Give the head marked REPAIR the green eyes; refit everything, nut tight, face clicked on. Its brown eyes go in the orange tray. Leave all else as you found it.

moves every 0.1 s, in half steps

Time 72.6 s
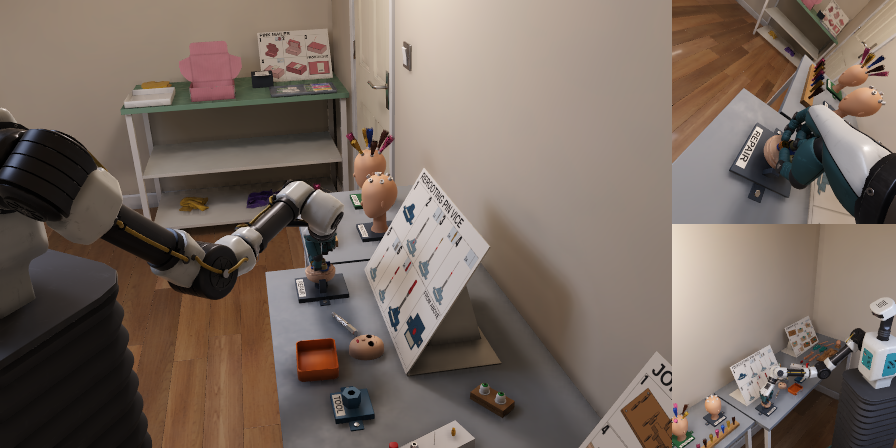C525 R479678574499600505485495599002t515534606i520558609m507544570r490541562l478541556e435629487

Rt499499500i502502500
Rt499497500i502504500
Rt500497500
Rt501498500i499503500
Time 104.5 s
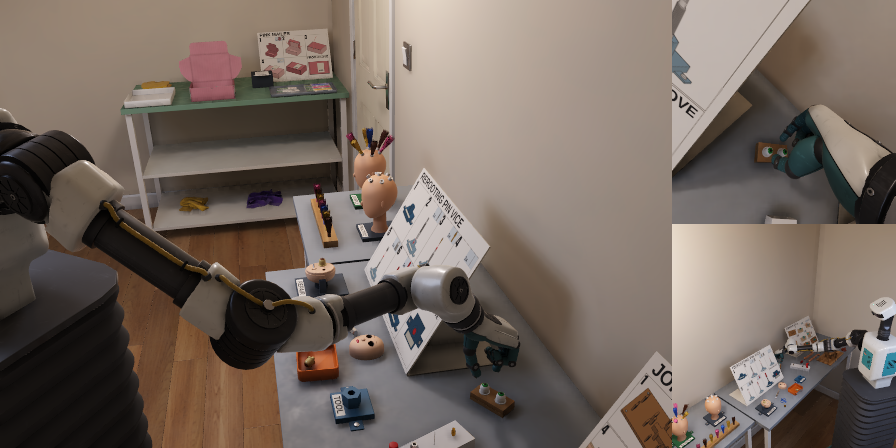C525 R558677474500600500595500533013t515527624i516567626m506543574r490540566l479539560e465617427

R496542503
R497536501
R496522500t500505500i500495500
R496510500
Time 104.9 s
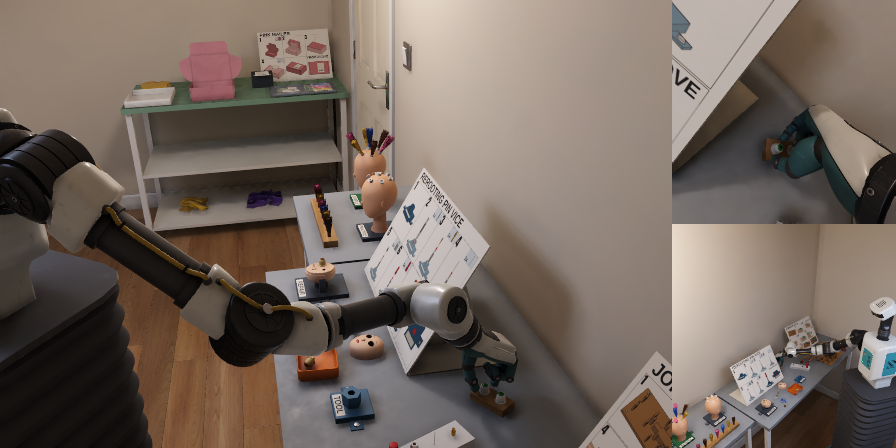C525 R558685474500600500594500533012t515528624i516566626m506543574r490540566l479539560e463620432

Ri500495500
R498498499t500504500i500494500
R498496499t500504500i500495500
Rt500502500i500497500
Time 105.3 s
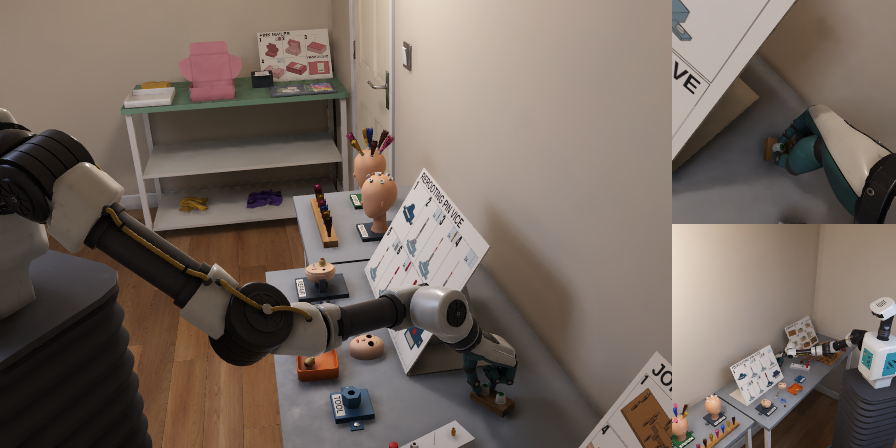C525 R558686474500600500595500533004t515532625i515560626m506543574r490540566l479539560e463620433

Rt500505498i501495498l500500499
Rt501510497i502489496m500500497r500500497l500500497
R496494498t501514495i502486494
R496490500m500500497r500500497l501500497
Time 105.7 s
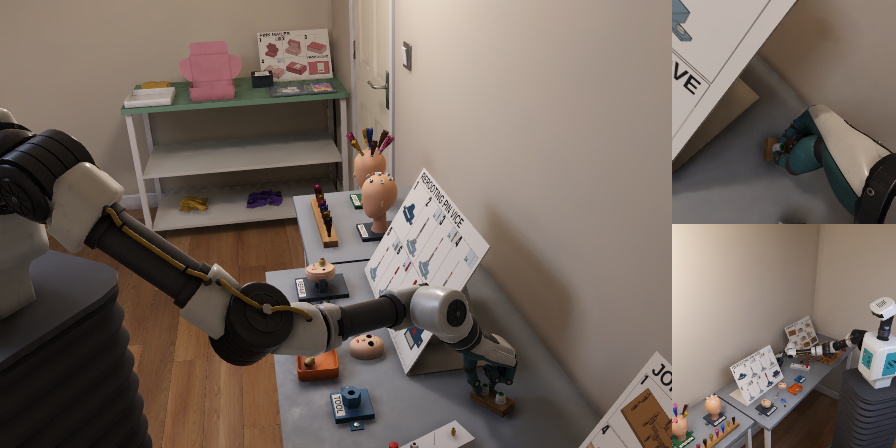C525 R558686474500600500595500533003t515533624i516559625m506543572r490540564l479539557e463620433

R496480500t501515495i502486495m500500497r500500497l501501497
R497468501m500500497r500500497
R498450499m500500497r500500497l500500498
R496434498m500500497r500500497l500500498
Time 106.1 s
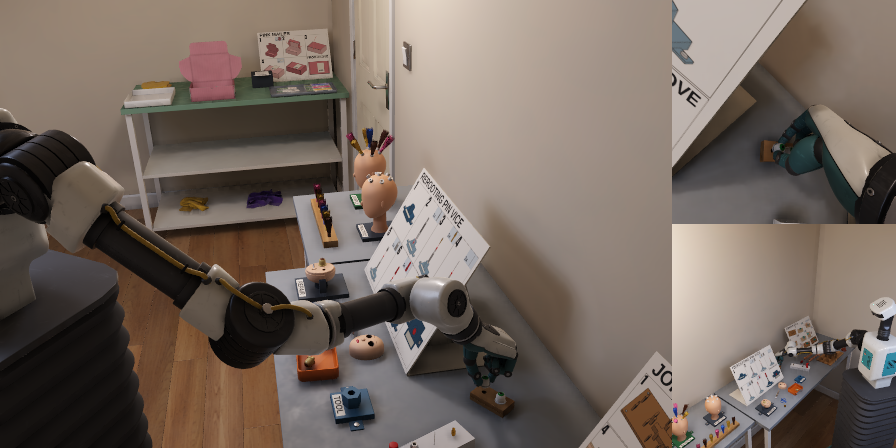C525 R558680474500600500595500533002t515534624i516559625m506544569r490540560l479540555e464618429

R496426498
R496428500m500500497r500501497l500501498
R497438501
R497454501m500500497
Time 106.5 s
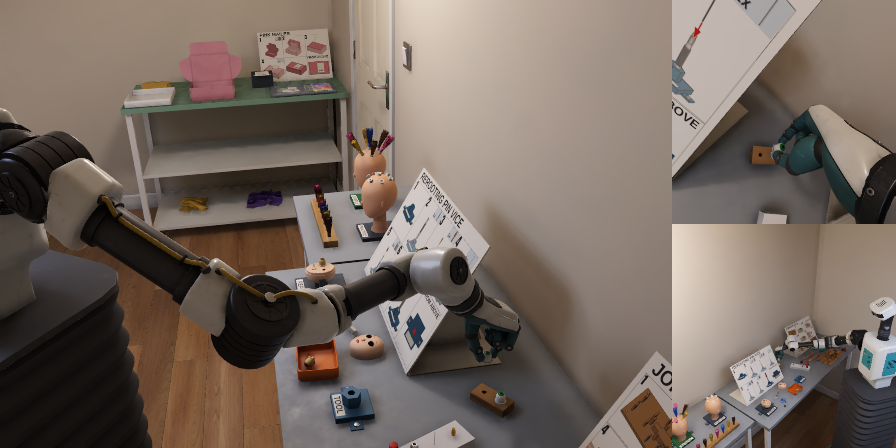C525 R558668474500600500595500533002t515534624i516559625m506544566r490540558l479540552e467611421

R497470501r499501499l500501499
hold
R497494501m500501498r499501499
hold
hold
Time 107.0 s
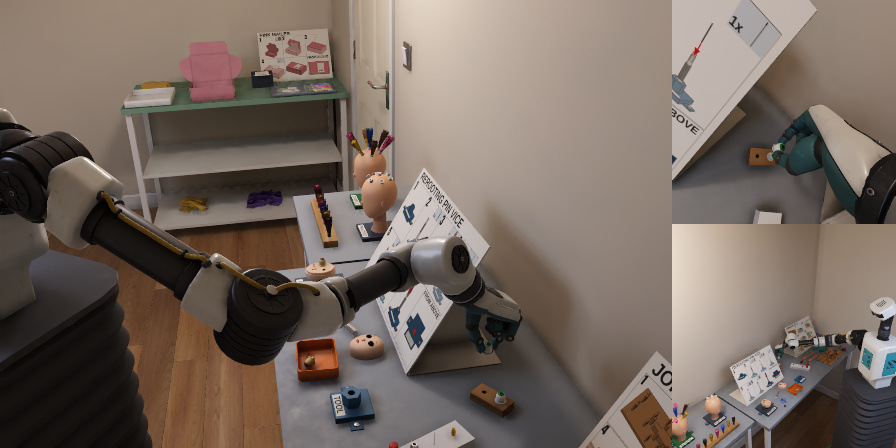C525 R558663474500600500595500533003t515534624i516559625m506545563r490542556l478542551e468608420

R476496504r500502499
R453494510
R427494518
R410496525
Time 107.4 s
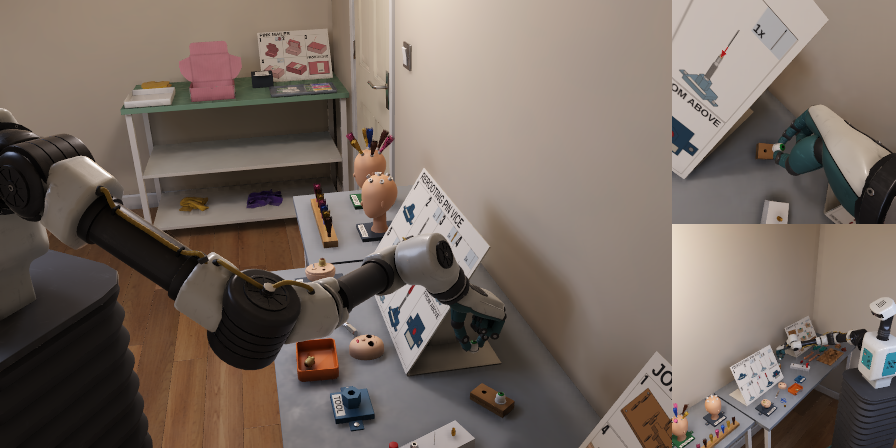C525 R552663476500600500595500533003t515534624i516559625m506545562r490543556l478542551e468604413

R397498534
R397498541499498502500
R407498557
R422498573
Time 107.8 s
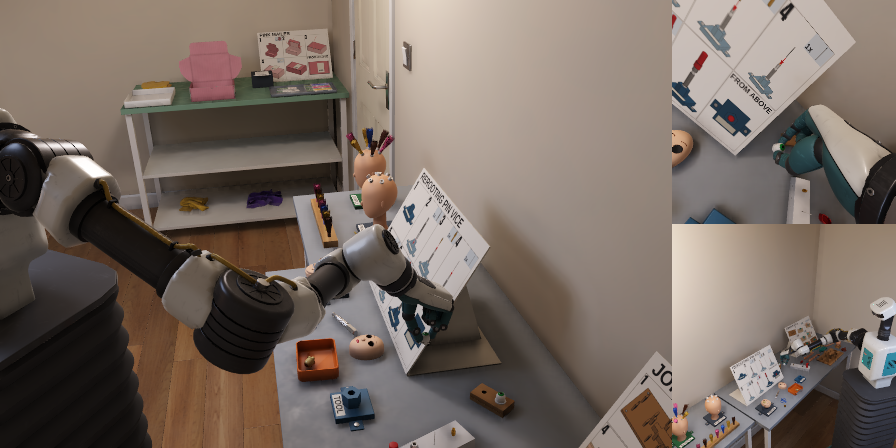C525 R532663483501600499594500533003t515534624i516559625m506545562r490543556l478542551e465603407

R429496590502498501500
R436496595
R439498597500498500500
R440498595
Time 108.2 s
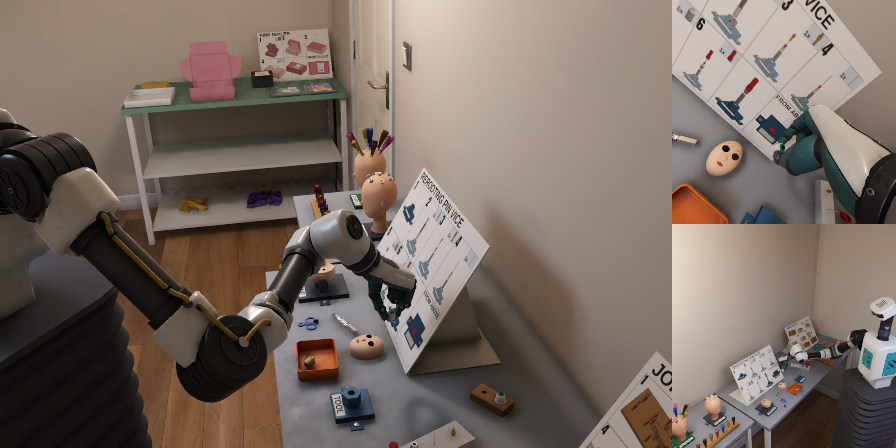C525 R517663503500600500594500534003t515534624i516559625m506545562r490543556l478542551e452630427

R437498596
R438498594500498500500
R439498593
R441498594500498500500
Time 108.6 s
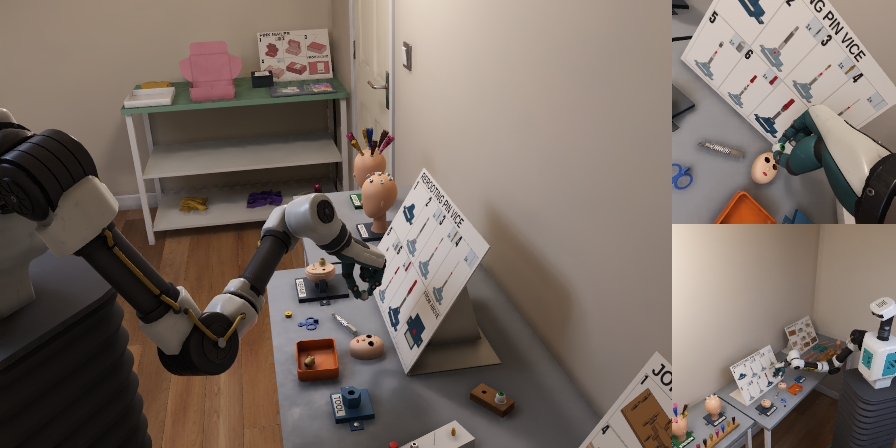C525 R506663521500600500594500535003t515534624i516559625m506545562r490543556l478542551e437641452

R444498595500498500500
R452498599500496500500
R455496601
R457496601500496500500
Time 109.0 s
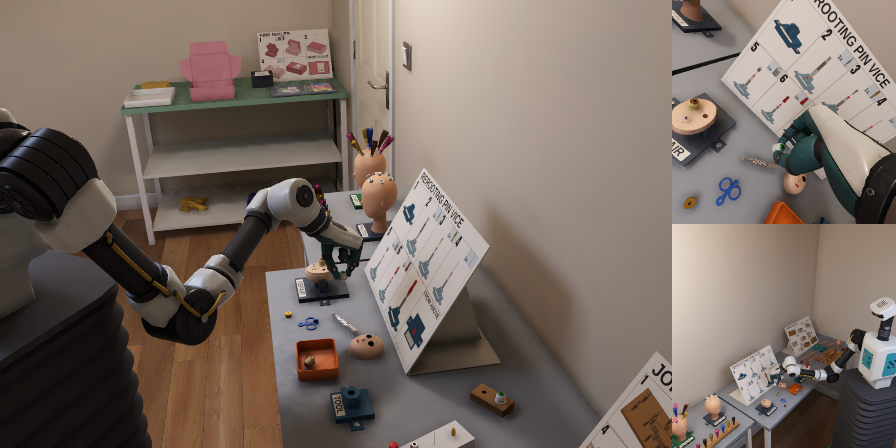C525 R494663544500600500593500537003t515534624i516559625m506545562r490543556l478542551e426640474

R459496602501496498500
R460498601501496498500
R461500592502496501500
R467504582502496501500
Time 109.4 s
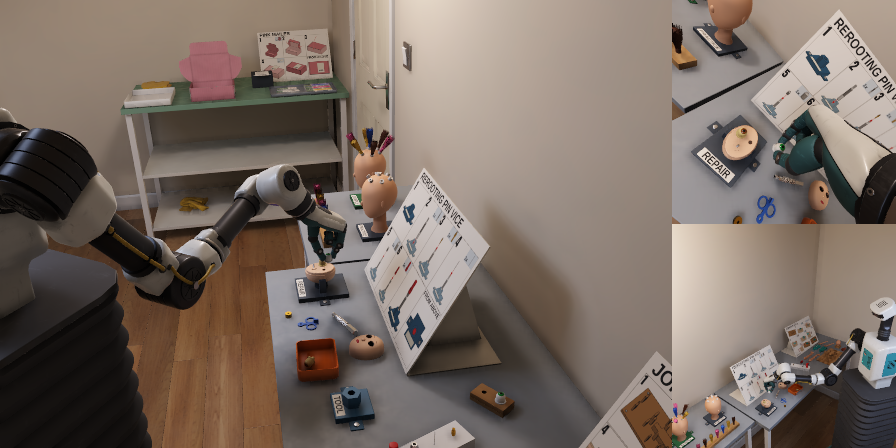C525 R487663563500600500592500539003t515534624i516559625m506545562r490543556l478542551e419633491

R478518549
R489528519
R497520501
R499506497
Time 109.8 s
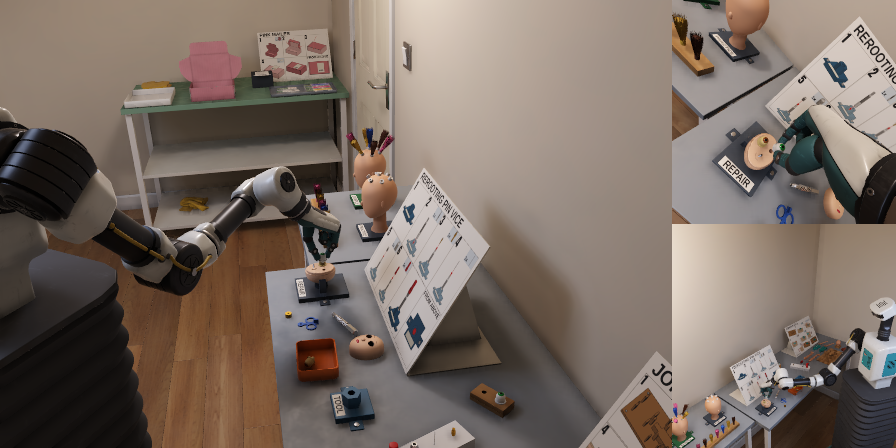C525 R484668572500600500591500541003t515534624i516559625m506545562r490543556l478542551e418630495

hold
hold
hold
R496508500499500497500t502514496
R496518500500500496500
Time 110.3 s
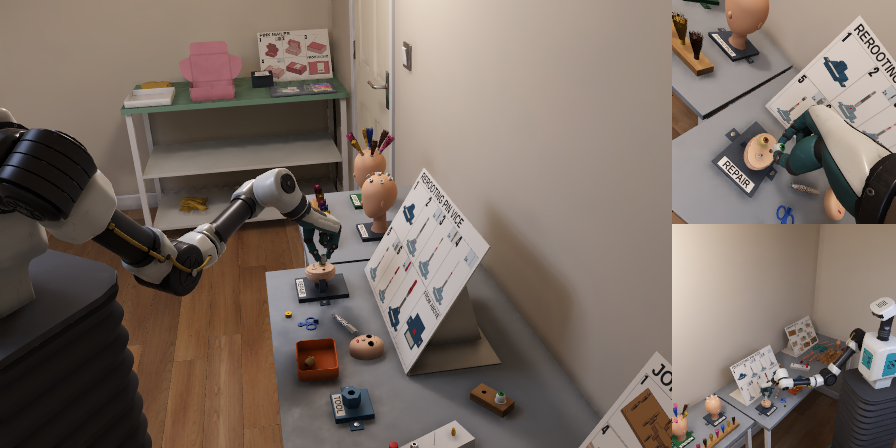C525 R484669572500600500591500541003t515534624i516559625m506545562r490543556l478542551e418630495

R496520498
R498514499
R498512499
R498510499
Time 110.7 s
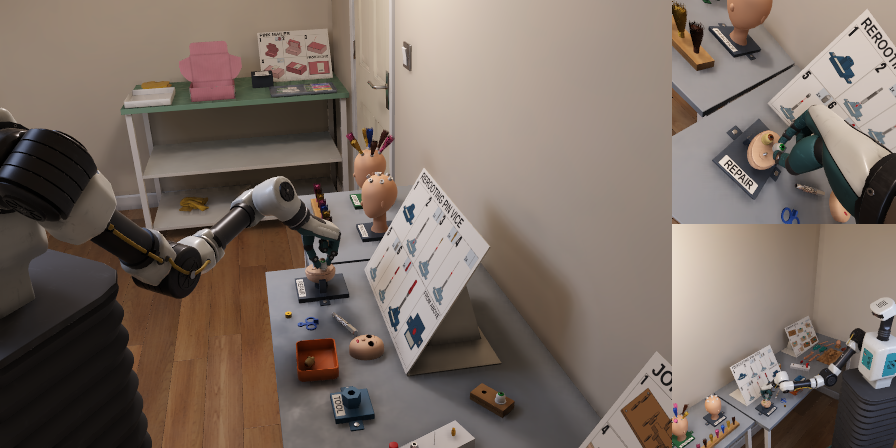C525 R484673572501600500591499541003t515534624i516559625m506545562r490543556l478542551e417631494

R498506499
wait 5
R498498499
hold
hold
R498496499t501507498i501493498
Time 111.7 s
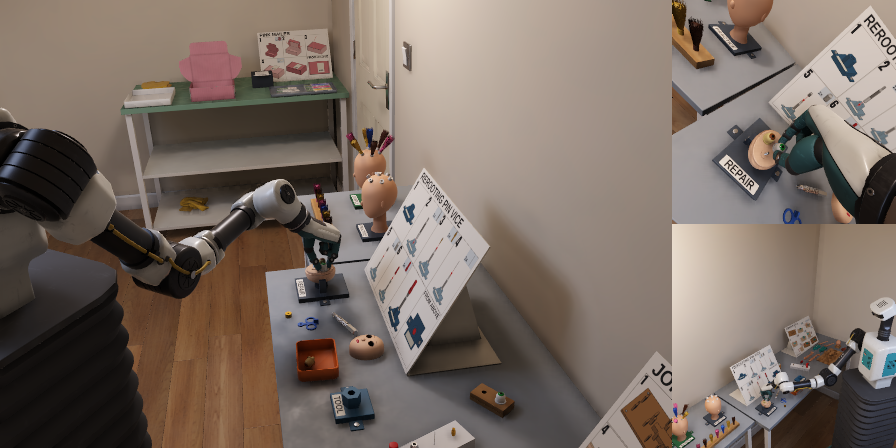C525 R484674572501600500591499541003t515534624i516559625m506545562r490543556l478542551e417631494

Rt500499500i500499500
Rt500498500i500502500
R498492499t500496500i500504500
R497474501t500494500i499507500m500500502r500499502l500499502
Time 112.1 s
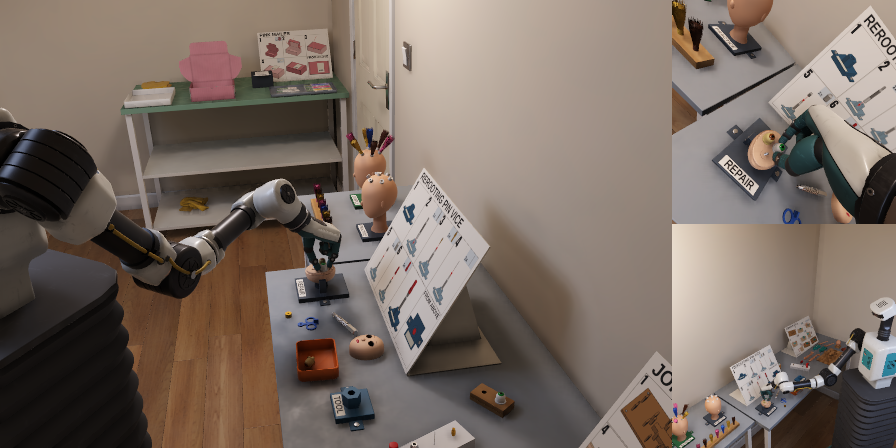C525 R484674572501600500591499541007t515531624i516561625m506545562r490543556l478542551e418631494

R496456505500502500500m500497504r500496504l500499504
R495460511500516500500t500497500m500500506r500499505l500499503
R496478513500530500500i500501500m500498506r500499503l501499505
R495492515499538502500m500501507r500501505
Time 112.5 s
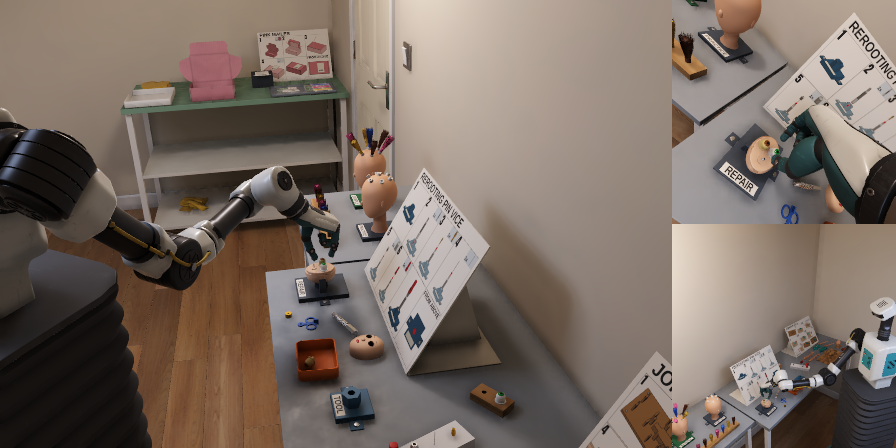C525 R484668574501600500595499531014t515527624i515567626m507543568r490541560l478540555e417628498

R494498517499540502500l501499504
R494506517500536500500
R495516515500528500500m500500502r500500502
R496524509500516500500l500500501
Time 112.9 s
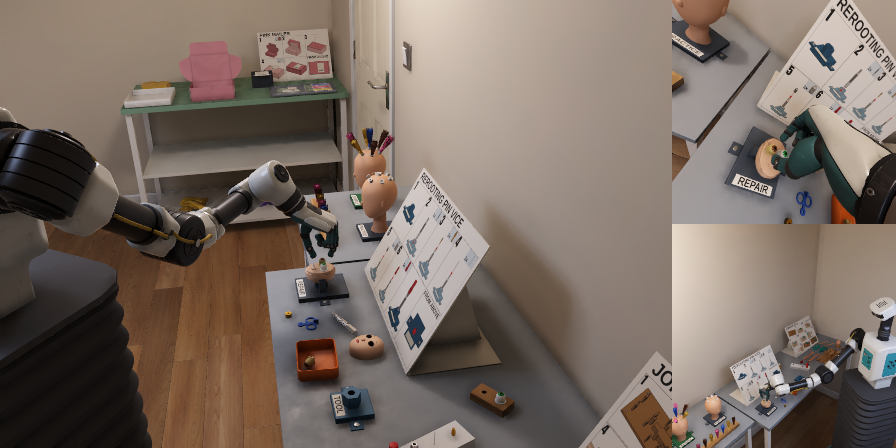C525 R483669577500600500600500508014t515526624i515567626m507544573r490541564l479539559e419620505

R497524501t500506500i501494500r500499502
R497516496t500510500
R499506497t500505500i501494500
R498500499t500504500i500494500
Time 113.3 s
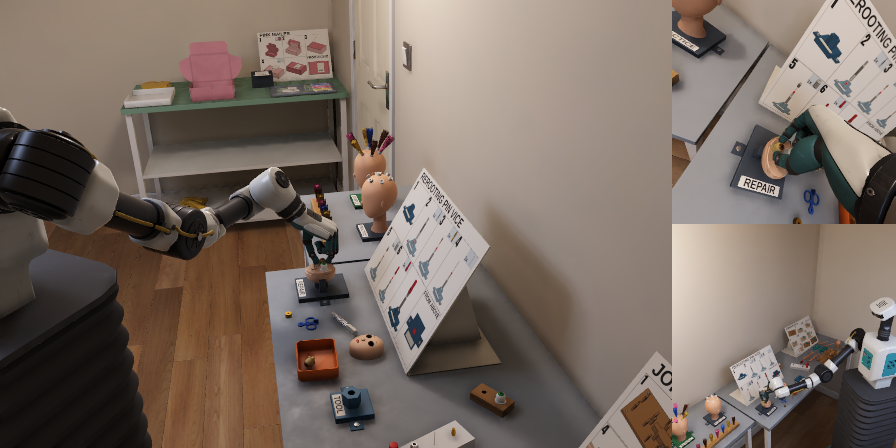C525 R483674578500600500600500504005t515533625i516562626m507543574r490540566l478539560e419618506

Rt500502499i500496499
Rt501508497i501492497m500500498r500500498l501500498
Rt501514495i502487495m500500497r500500497
Rt501515495i502487495l501500497
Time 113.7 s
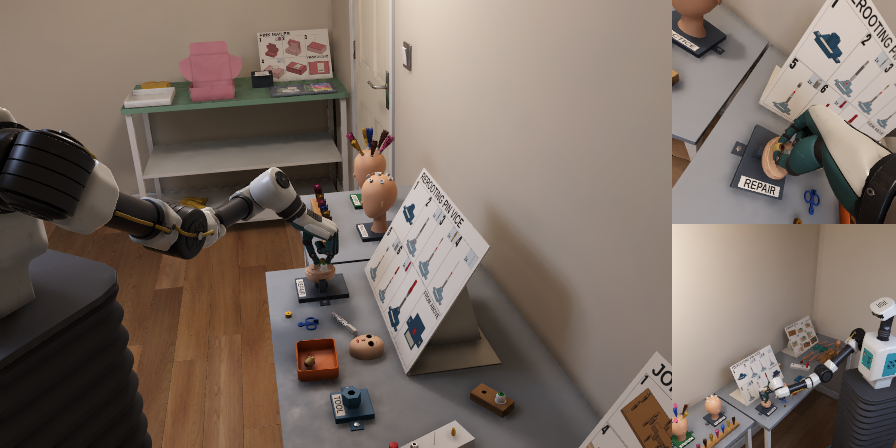C525 R483674578500600500600500504003t515533624i516560625m507543573r490540565l479539559e419618506

R496494498m500500497r500500497
R496490500m500500497r500500497l501500497
R496478500m500500497
R496460498m500500497r500500497l500500498
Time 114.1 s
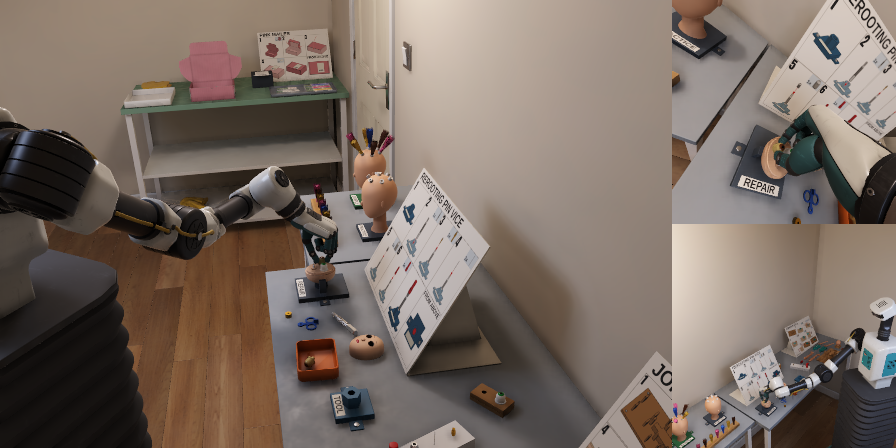C525 R483673578500600500600500504002t514534624i516559625m507544569r490540561l479539555e419618506

R496448498t503513496m500500497l500500498
R498448499
R498462499m500500497r500501497l500501498
R498480499
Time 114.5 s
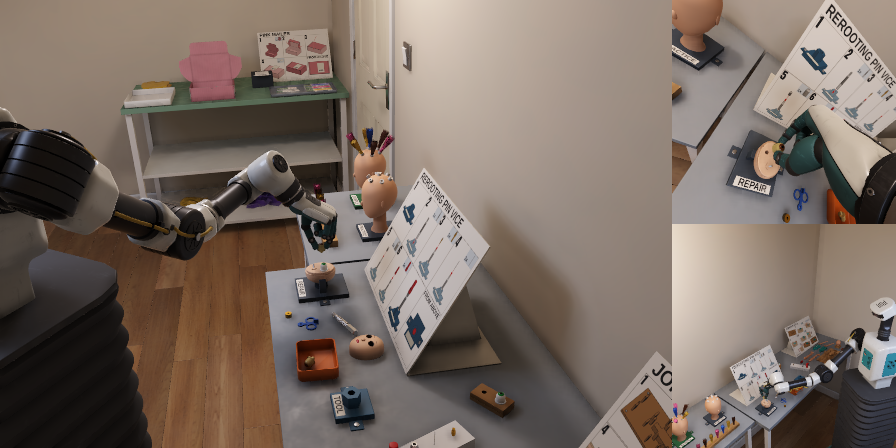C525 R483664578500600500600500504002t515534624i516559625m507544566r490540559l479540553e418618506

hold
Rm500501498r500501499l500501499
hold
R498496495
R497496479500496500500t503514496r499501499l500501499
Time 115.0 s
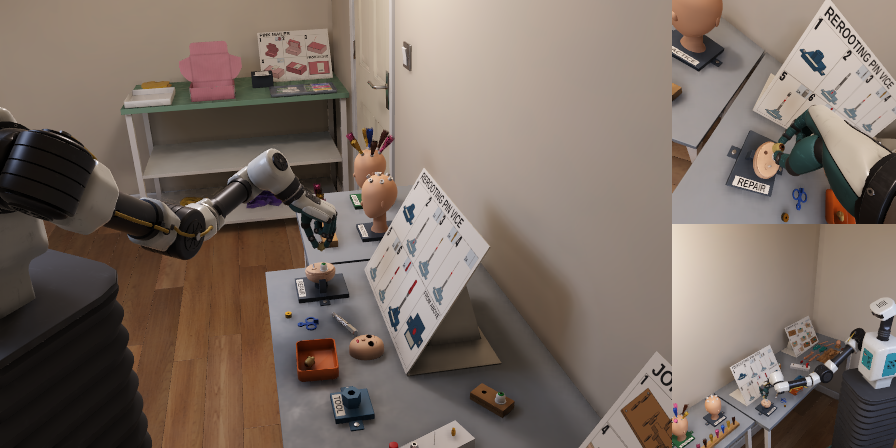C525 R483663578500600500600500504003t515534624i516559625m507545563r490542557l478541552e418618506

R498496454500490500500
R497496429500484500500
R497496411500480500500
R496498400500476500500
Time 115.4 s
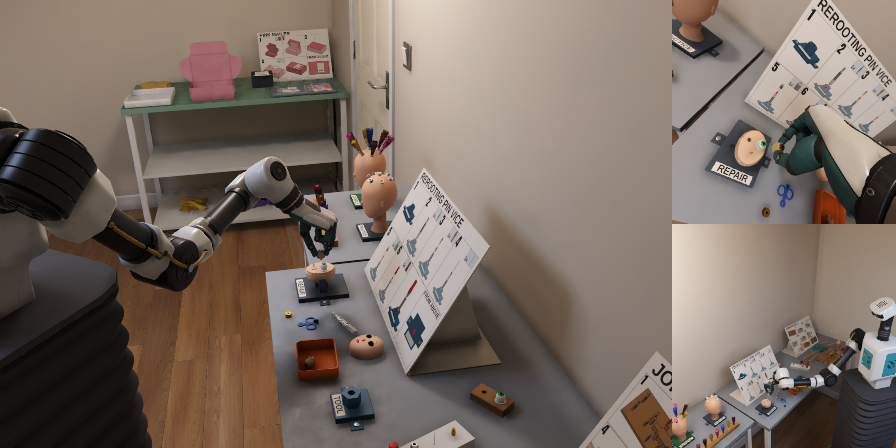C525 R483663565500600500599500514003t515534624i516559625m507545563r490542556l478542551e415631495

R496496394500476500500
R495496393500476500500
R496496394500474500500
R497496392500474500500
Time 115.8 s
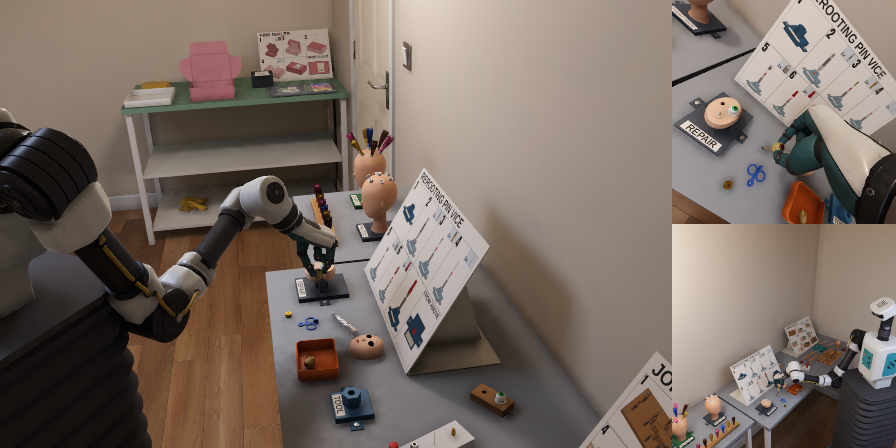C525 R482664542500600500595500531003t515534624i516559625m507545563r490542556l478542551e414643474

R498496390500474500500
R496496389500474500500
R497496392500476500500
R496496398500476500500
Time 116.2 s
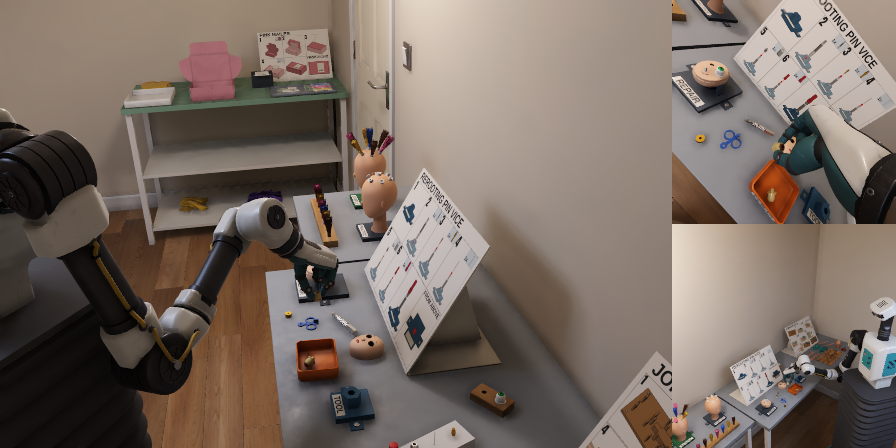C525 R482664519500600500588500548003t515534624i516559625m507545563r490542556l478542551e421648445

R498496403500478500500
R497502414499480502500
R495510428499482502500
R494522453499488502500
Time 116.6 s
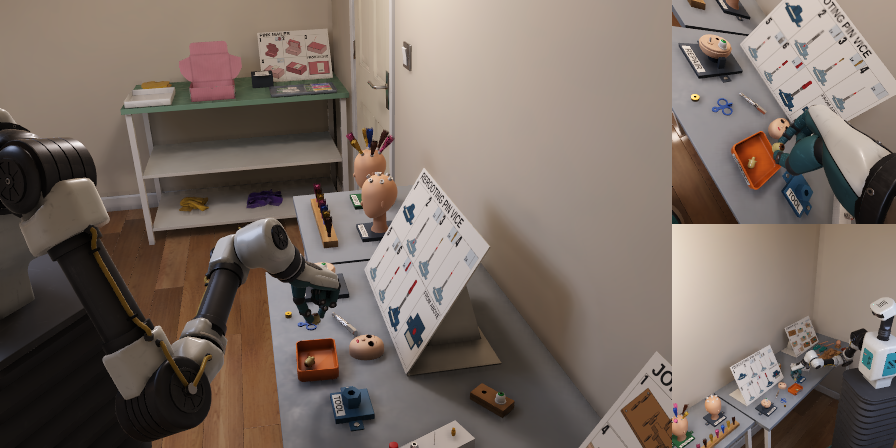C525 R482665501500600500579500561003t515534624i516559625m507545563r490542556l478542551e437635412

R496530480
R498526499
hold
hold
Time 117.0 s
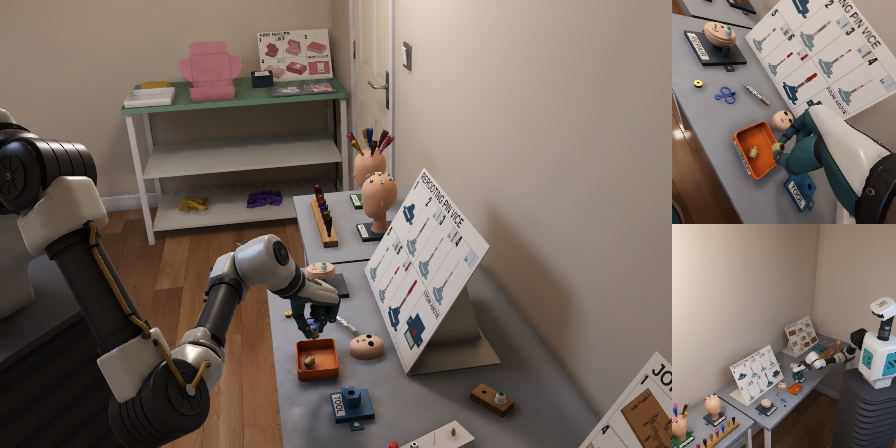C525 R481669498499600500578500563003t515534624i516559625m507545563r490542556l478542551e437632407

hold
hold
R499498502
hold
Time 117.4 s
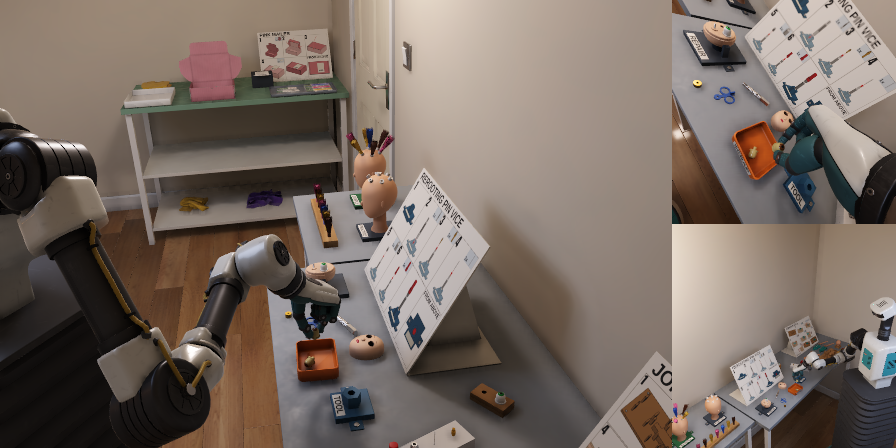C525 R482670498499600500578500563003t515534624i516559625m507545563r490542556l478542551e437632407

R499498506
hold
hold
hold
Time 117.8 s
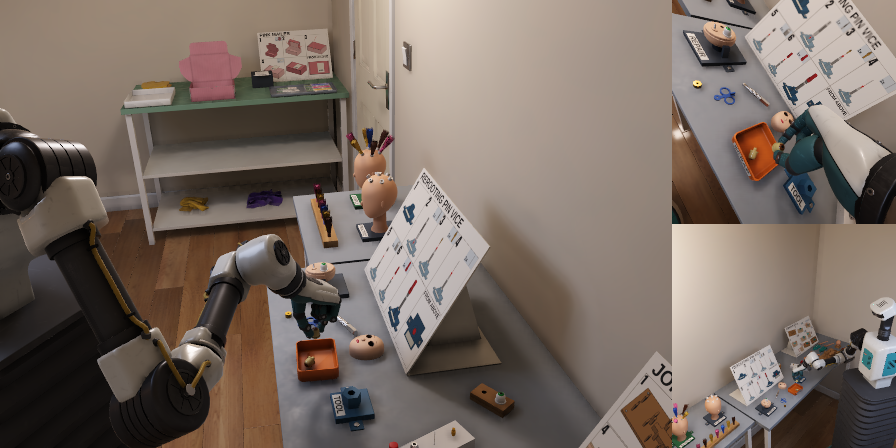C525 R482670499499600500578500563003t515534624i516559625m507545563r490542556l478542551e437633408

R499516502
R499536502
R499552502
R499560502
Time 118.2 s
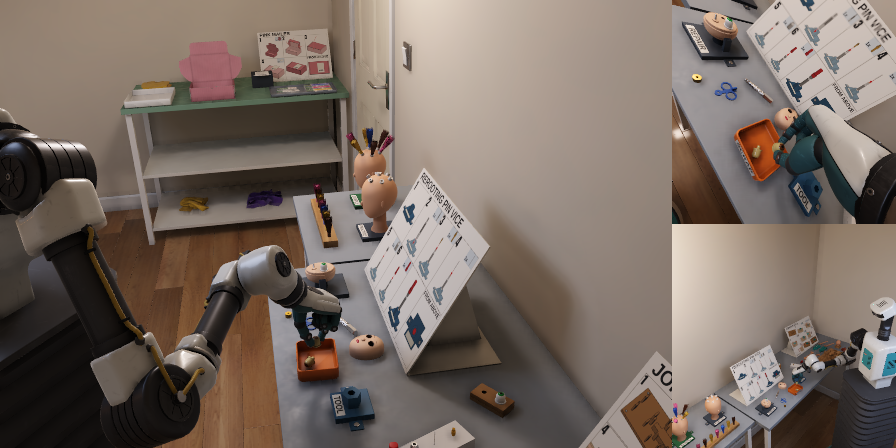C525 R482676499499600500578500562003t515534624i516559625m507545563r490542556l478542551e432636409

R499556502
R499544502
R499530502
R497520501
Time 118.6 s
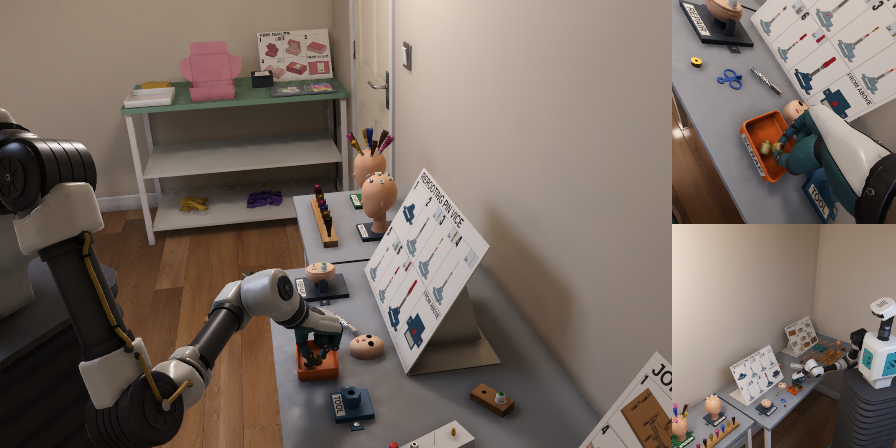C525 R482686499499600500578501563003t515534624i516559625m507545563r490542556l478542551e426640412

R497508501
hold
hold
hold
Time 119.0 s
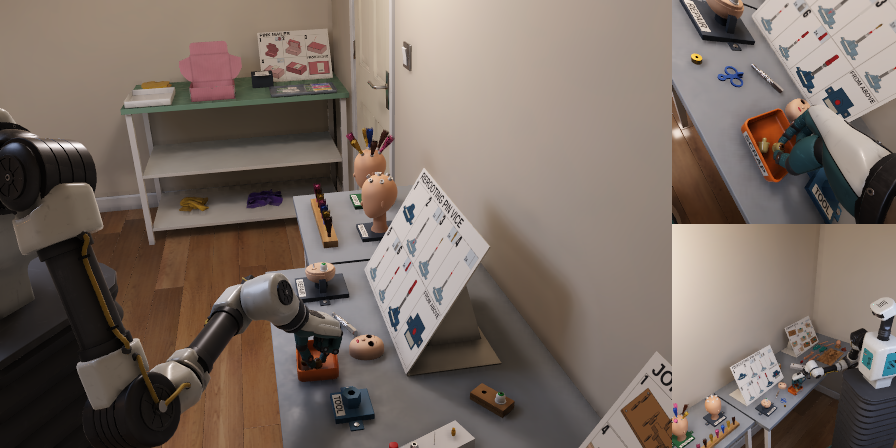C525 R482688499499600500578500563003t515534624i516559625m507545563r490542556l478542551e425640412

Rt502510497i502491497r500501500
Rt501503499i501497499r500501500
R499496502t500499500i500501500r500499500
R499494502t500497500i499503500r500499500
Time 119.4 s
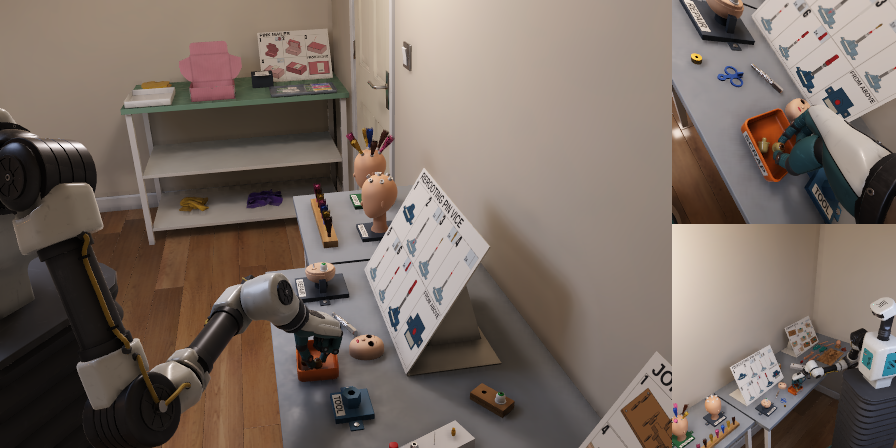C525 R482687499499600500578500563004t515533624i516561625m507545563r490543556l478542551e425640412

R499476502t500496500i499503500
R499454502
R499428502i500502500m500500502r500499502l500499501
R504412500t500497500i500503500m500497504r500499506l501497503
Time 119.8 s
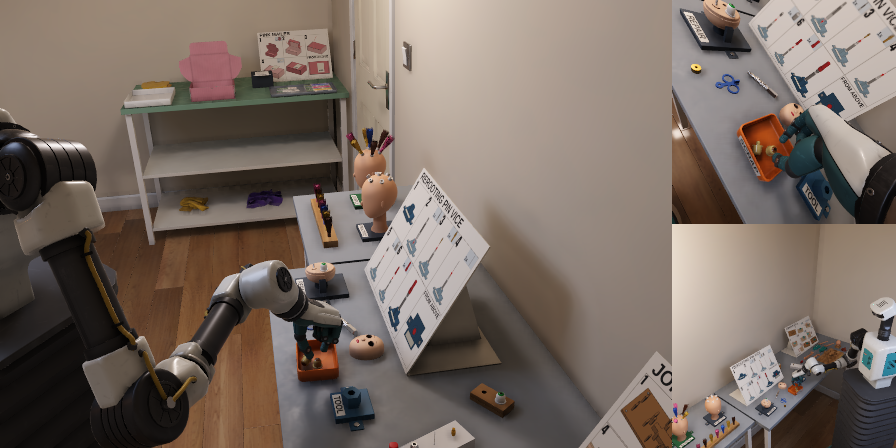C525 R482679499500600500578500562009t515530624i515564625m507545563r490542556l478542551e430637410

R522414495500502500500m500499507l500499504
R541428489500506500500m500500504l501499503
R562450483500514500500m499500503r500500502l501499506
R579472479500524500500m499500502r500500502
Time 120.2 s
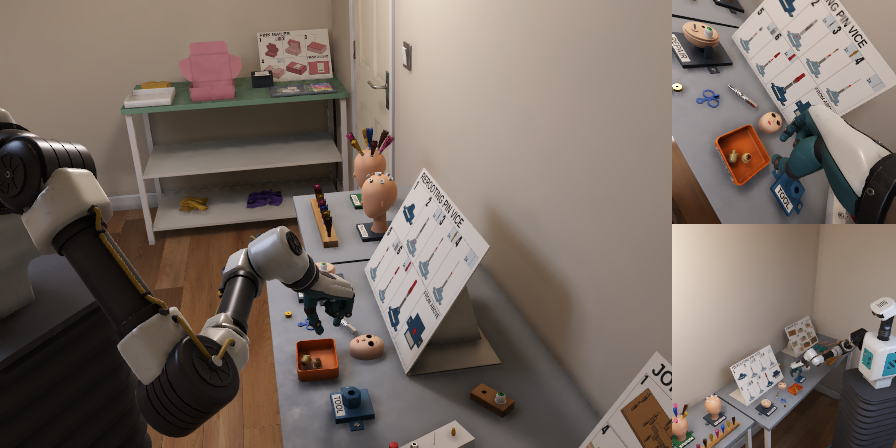C525 R490665496500600501581500559012t515527624i515566625m507543569r490541562l479539556e451619402

R595488475498528499500r500500502
R598494472498528499500m500500502r500500502
R598496472501528498500m500500502r500500502
R596496471501528498500m500500502
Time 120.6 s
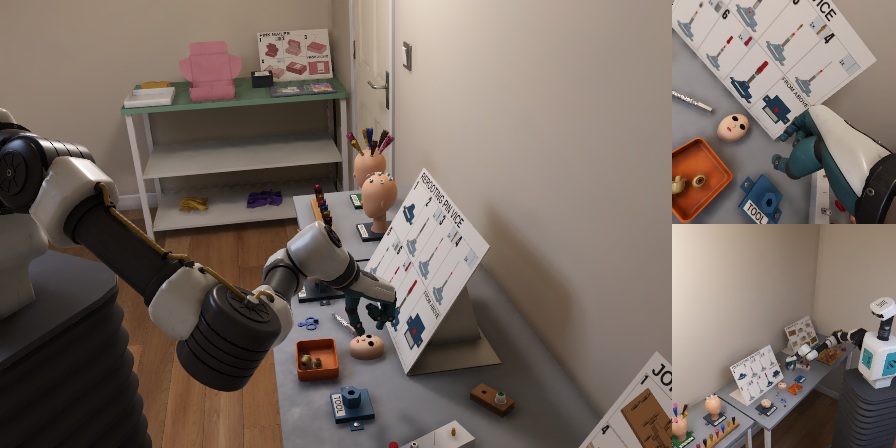C525 R510664490500600500591500541012t515527624i515566625m506543571r490541565l479539559e463603403

R594496468500520500500m500500502
R594496462498510499500m500500502
R595496460m500501502
R594498457
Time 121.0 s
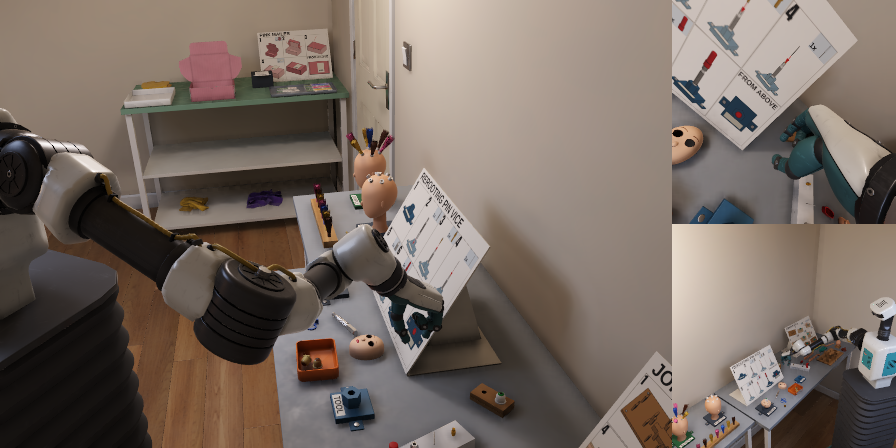C525 R531664482500600500595500533012t515527624i515566625m506543573r490541565l479539559e468596405

R596496458
R596496458
R595496460
R594498462
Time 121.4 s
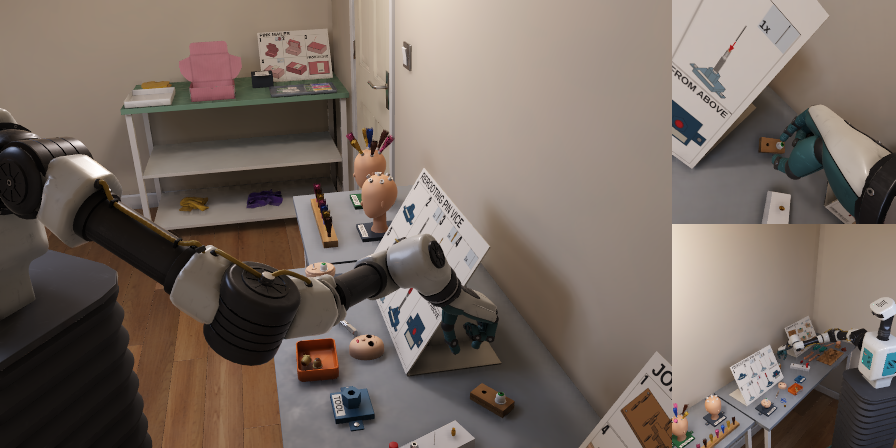C525 R551663473500600500595500533013t515527624i515566625m506544574r490541565l479539559e468601411

R579516470
R554542480
R524552492
R505546498
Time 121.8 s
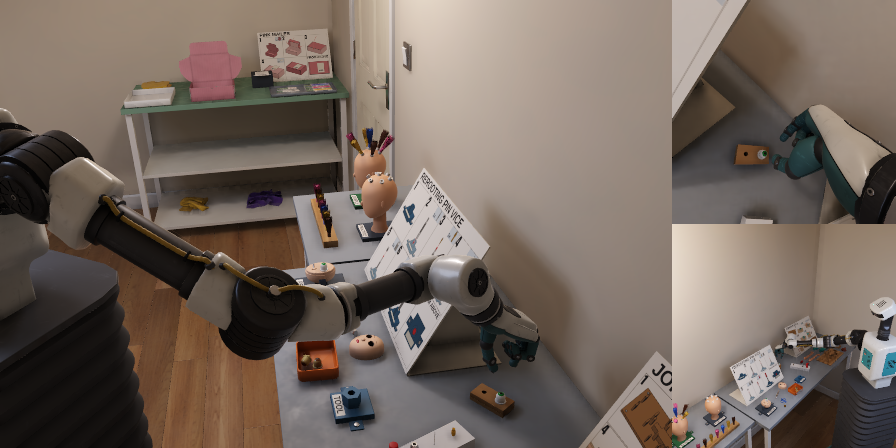C525 R564670468499600500595501533013t515527624i515566625m506544574r490541565l479539559e468611426

R495526502
R493508501
hold
hold
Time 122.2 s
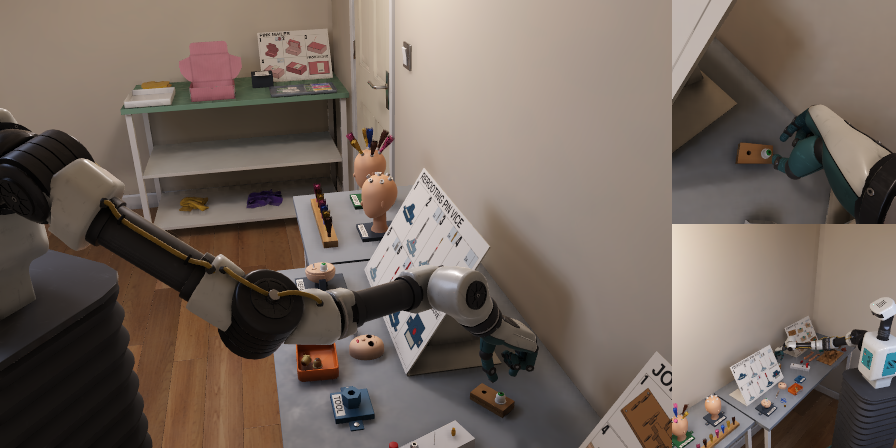C525 R564674468500600500595500533013t515527624i515566625m506544574r490541565l479539559e468613428

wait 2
R496494500
R495494497
R495494497
hold
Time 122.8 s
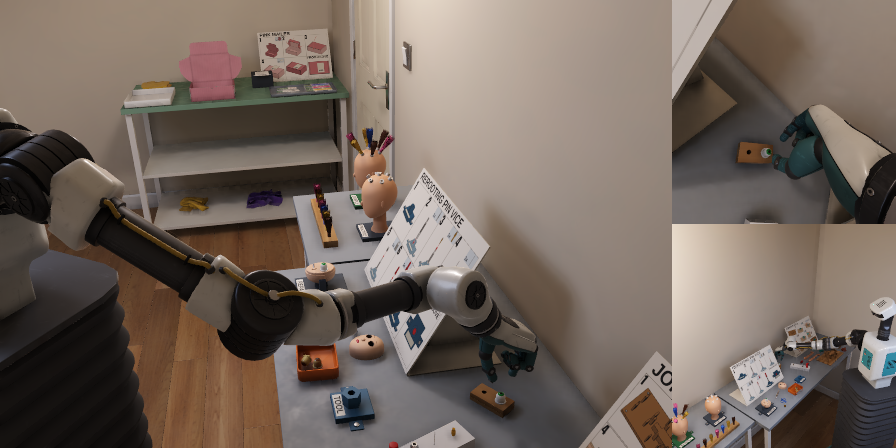C525 R564674468500600500595500533013t515527624i515566625m506544574r490541565l479539559e467613427

hold
R496512500
R496528498
R497540501
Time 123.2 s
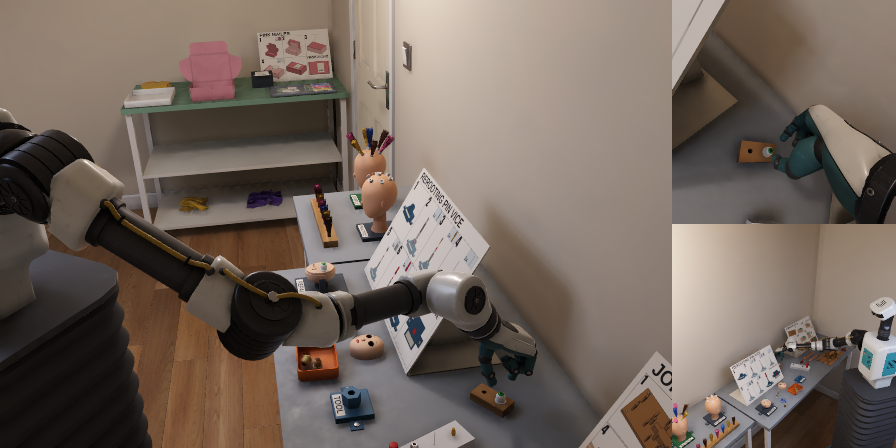C525 R564677468500600500595500533013t515527624i515566625m506544574r490541565l479539559e467614429

R497540501
R495536502
R496524500t500505500i500495500
R496510500t500510500
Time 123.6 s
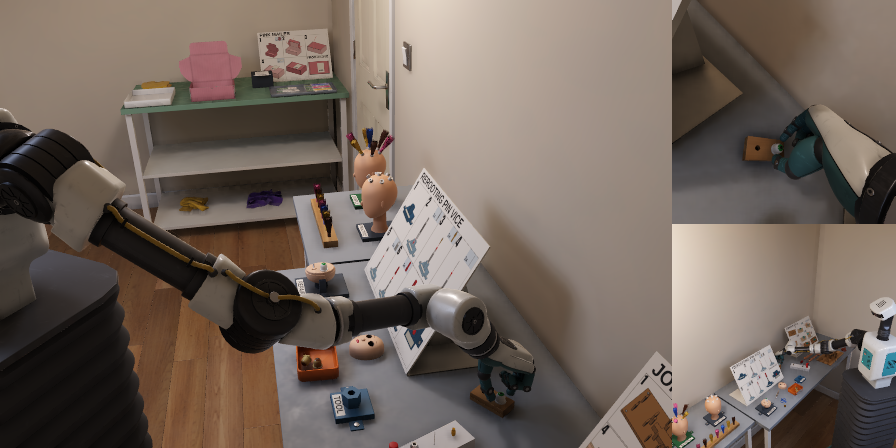C525 R564685468500600500595500533012t515528624i515566625m506544574r490541565l479539559e466617436

Ri500495500
R496498500t500503500i500495500
Rt500499500i500498500
R496496500t501504498i501494498m500500499
